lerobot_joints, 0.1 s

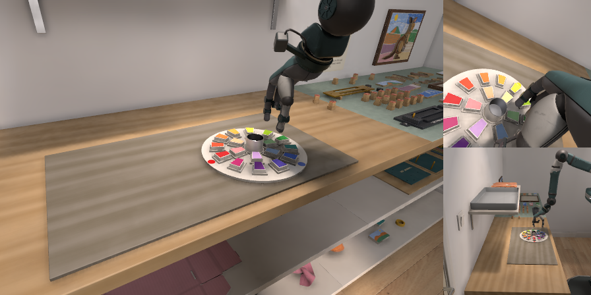R joints 5 58 119 -28 19, 523 -17 102, -5 20 -98, 93 -34 -12, 39, tips 15 9 124, 15 84 125, 6 43 74. Torso joints 859. Base. Camera 134 352 318, 74 -46 -48, -51 -86 4
{"j1.pos": 5.2, "j2.pos": 58.3, "j3.pos": 118.7, "j4.pos": -28.3, "j5.pos": 18.8, "grip.pos": 41, "thumb_x.pos": 15.0, "thumb_y.pos": 9.5, "thumb_z.pos": 124.4, "index_x.pos": 15.0, "index_y.pos": 84.4, "index_z.pos": 125.5, "middle_x.pos": 6.2, "middle_y.pos": 43.2, "middle_z.pos": 74.3, "t1.pos": 859.5, "forward.pos": 0.0, "left.pos": 0.0, "turn_left.pos": 0.0}

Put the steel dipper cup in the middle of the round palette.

{"j1.pos": 7.9, "j2.pos": 48.8, "j3.pos": 123.4, "j4.pos": -12.5, "j5.pos": 18.1, "grip.pos": 42, "thumb_x.pos": 15.1, "thumb_y.pos": 8.8, "thumb_z.pos": 124.4, "index_x.pos": 15.0, "index_y.pos": 84.7, "index_z.pos": 125.5, "middle_x.pos": 6.2, "middle_y.pos": 43.2, "middle_z.pos": 73.5, "t1.pos": 859.4, "forward.pos": -0.2, "left.pos": 0.0, "turn_left.pos": 0.0}
